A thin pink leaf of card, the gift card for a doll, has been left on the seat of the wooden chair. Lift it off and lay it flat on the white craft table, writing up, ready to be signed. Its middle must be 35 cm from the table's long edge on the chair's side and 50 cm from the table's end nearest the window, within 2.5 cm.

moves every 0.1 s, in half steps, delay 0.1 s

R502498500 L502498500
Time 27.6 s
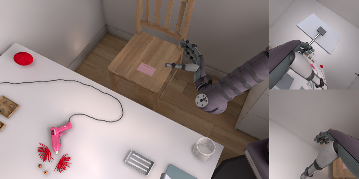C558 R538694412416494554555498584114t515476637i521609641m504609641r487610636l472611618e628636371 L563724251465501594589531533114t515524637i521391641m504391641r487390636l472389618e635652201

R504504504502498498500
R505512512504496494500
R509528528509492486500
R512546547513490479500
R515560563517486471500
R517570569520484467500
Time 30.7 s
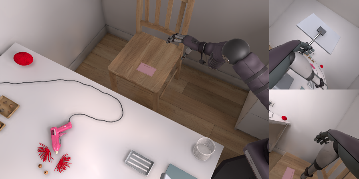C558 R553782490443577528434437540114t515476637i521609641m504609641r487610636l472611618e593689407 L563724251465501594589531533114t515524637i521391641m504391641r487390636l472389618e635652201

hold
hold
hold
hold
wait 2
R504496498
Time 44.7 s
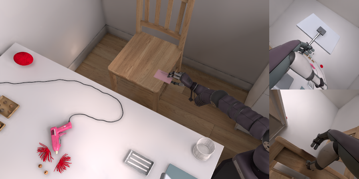C558 R552864494419536547469407518042t515512640i524569641m507568641r491532570l478532563e608796412 L563724251465501594589531533114t515524637i521391641m504391641r487390636l472389618e671676214

Rt500506500i500495500m500495500
Rt500507500i500496500m500497500
R500498498t500500499m500498500
Rt500504499i500496499m500496499r500500498l500500498
Rt500505500i500495500m500495500r500500499l500500499
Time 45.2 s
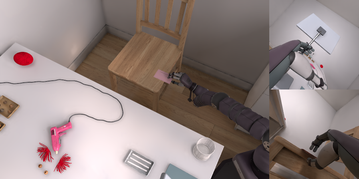C558 R552864494419535548470406518027t515518640i524560641m507561641r491532570l478532563e608797412 L563724251465501594589531533114t515524637i521391641m504391641r487390636l472389618e671676214

Rt500505500i500495500r500500501l500500501
Rt500504500i500496500m500496500r500500501l500500501
Rt500505500i500495500m500495500
Ri500495500m500495500
Rt500504500i500495500m500495500
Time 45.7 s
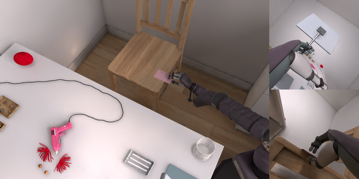C558 R552864494419535548470406518012t515526639i524553641m507553640r491532570l478532563e608797412 L563724251465501594589531533114t515524637i521391641m504391641r487390636l472389618e671676214

Rt500504500i500495500m500495500
Rt500504500i500495500m500495500
Rt500505500
Rt500505500
R502494500t500501500
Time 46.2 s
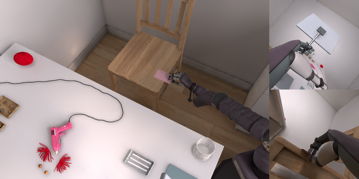C558 R552864494419535548470406518000t515531640i524546641m507546641r491532570l478532563e608797412 L563724251465501594589531533114t515524637i521391641m504391641r487390636l472389618e671676214

R502486500t500504498i499497498m499497498r500500498l500500498
R500472500t500507498i498495498m499496498r500500496l500500497
R500450498
R496426500500498498500r500500496l500501497
R490404504496494494500t501507498r500501496l500501497
